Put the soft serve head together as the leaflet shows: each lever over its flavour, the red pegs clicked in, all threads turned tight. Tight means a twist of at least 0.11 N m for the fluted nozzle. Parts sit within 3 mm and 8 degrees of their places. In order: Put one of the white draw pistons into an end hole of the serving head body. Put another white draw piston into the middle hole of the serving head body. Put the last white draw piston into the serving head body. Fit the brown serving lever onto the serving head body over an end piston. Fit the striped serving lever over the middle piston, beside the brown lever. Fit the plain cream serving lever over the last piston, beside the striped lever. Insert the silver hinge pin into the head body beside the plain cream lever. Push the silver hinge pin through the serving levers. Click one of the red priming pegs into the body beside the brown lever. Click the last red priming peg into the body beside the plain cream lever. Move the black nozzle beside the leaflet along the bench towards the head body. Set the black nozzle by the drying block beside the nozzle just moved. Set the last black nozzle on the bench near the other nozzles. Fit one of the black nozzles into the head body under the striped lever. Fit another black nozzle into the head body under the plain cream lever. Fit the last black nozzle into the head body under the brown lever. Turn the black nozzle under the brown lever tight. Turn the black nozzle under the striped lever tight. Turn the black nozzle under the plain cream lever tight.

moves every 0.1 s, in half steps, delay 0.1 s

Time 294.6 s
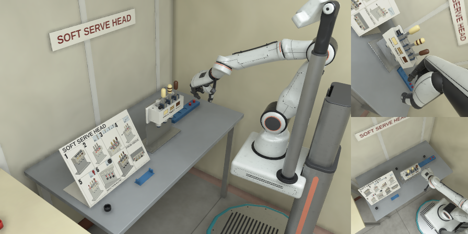C532 R544706628523591535413503549025t521534677i521598678m509562605r486557594l470556584e642608542

R536498586496496504500
R535500587496496504500
R535502587495498503500
R532506590495498503500
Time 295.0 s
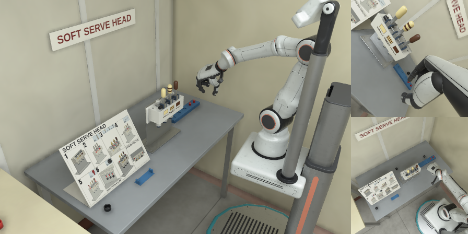C532 R552706647519593531411503546025t521534677i521598678m509562605r486557594l470556584e631606541

R528512595493496505500
R525520602493496505500
R519530605493496505500
R511538603493494505500
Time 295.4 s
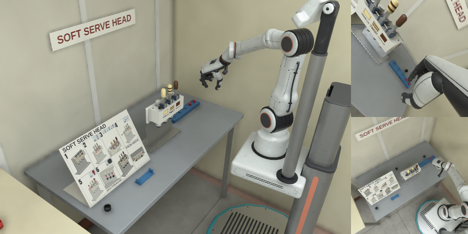C532 R558709667516596525410503544025t521534677i521598678m509562605r486557594l470556584e619604555

R502546600492494506500
R493552598492496506500
R484558593493496505500
R478562588493496505500
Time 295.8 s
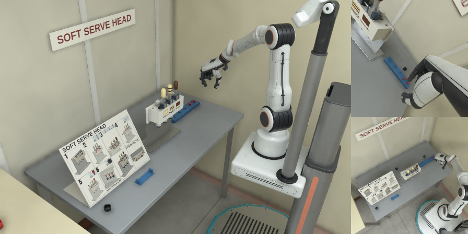C532 R558718689511598518409503540025t521534677i521598678m509562605r486557594l470556584e611607581

R474564581493494507500
R471566578493494507500
R471568581495496506500
R471568578495496506500
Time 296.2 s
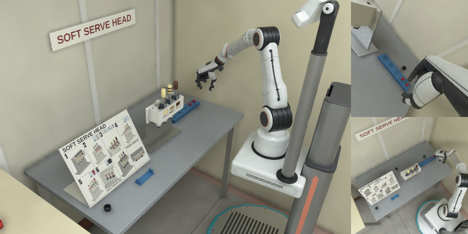C532 R553733707507599510407503537025t521534677i521598678m509562605r486557594l470556584e605619606

R471568578495496506500
R469566577495496506500
R470560573495496506500
R473556567495496506500
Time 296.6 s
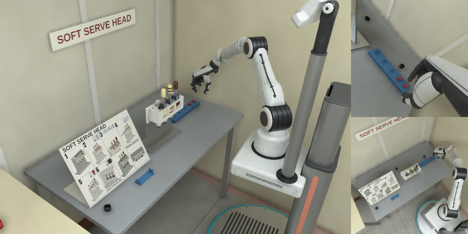C532 R547747725504600504406502534025t521534677i521598678m509562605r486557594l470556584e601638626

R478546552498496506500
R484532536499498504500
R491514516
hold
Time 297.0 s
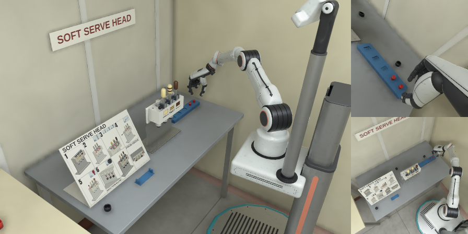C532 R542758737501600499405501531025t521534677i521598678m509562605r486557594l470556584e599659638

hold
R497498497
hold
hold
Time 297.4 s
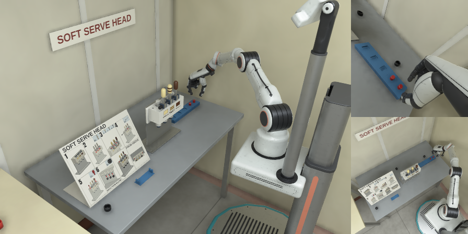C532 R542758738500600500405500531025t521534677i521598678m509562605r486557594l470556584e598659638

hold
hold
R500496494
R498496493
hold
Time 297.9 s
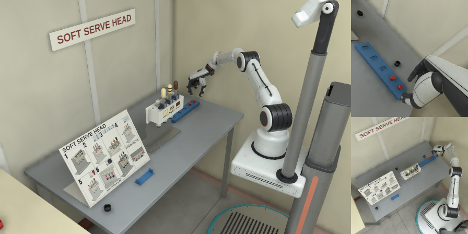C532 R541758737500600500405500531025t521534677i521598678m509562605r486557594l470556584e598659638

hold
hold
R493522493
R485546490
R485556490
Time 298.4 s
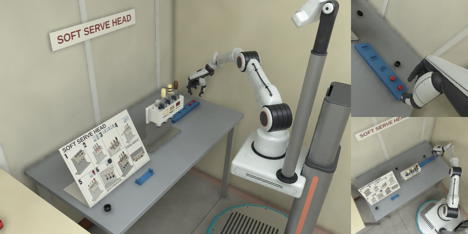C532 R541759737500600500405500531025t521534677i521598678m509562605r486557594l470556584e598659638

R494544495
R500522497
hold
R500496497
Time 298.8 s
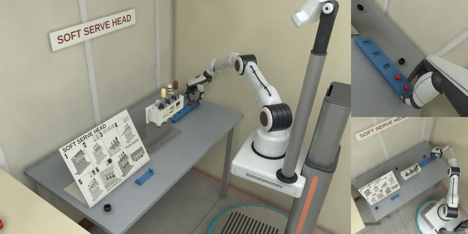C532 R539770736501600500405501531025t521534677i521598678m509562605r486557594l470556584e597664639

hold
Rt500503500i500498500
Rt500505500i500496500
Rt500505500i500495500
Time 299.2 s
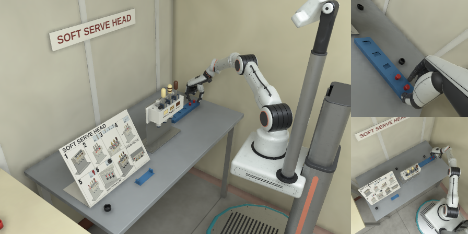C532 R539770736500600500405500531024t521535677i521598678m509562605r486557594l470556584e597664639

Rt500504500i500495500
Rt500504500i500495500
Rt500504500i500495500
Rt500504500i500495500
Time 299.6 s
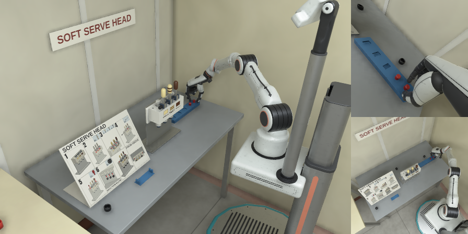C532 R539769736500600500405500531015t522541677i522592678m509562605r486557594l470556584e597664639

Rt500504500i500495500
Rt499504500i500495500
Rt499504500i500495500
Rt500504500i501495500
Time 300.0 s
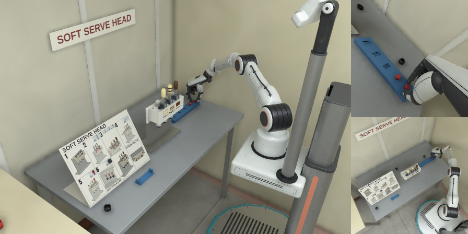C532 R539769736500600500405500531006t522546677i522586678m509562605r486557594l470556584e597664639

Rt501500500i500499500
Rt501507498i501492498m500500498r500500499l500500499
Rt501515495i502485494m500499495r500500496l500500496
Rt501520493i503480492
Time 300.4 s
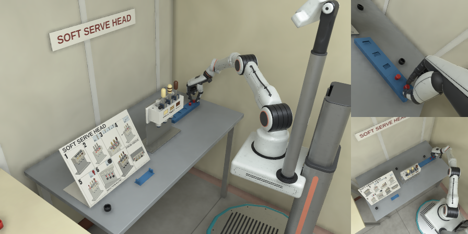C532 R539769736500600500405500531004t522548677i522584679m509562605r486557593l470556584e597664639

Ri503482493m500500495r500500496l501501496
Rt502519494i503481494m500500495r500500496l501501497
Rr500501496l501501497
Ri503481493m500500496r500501496l500501497
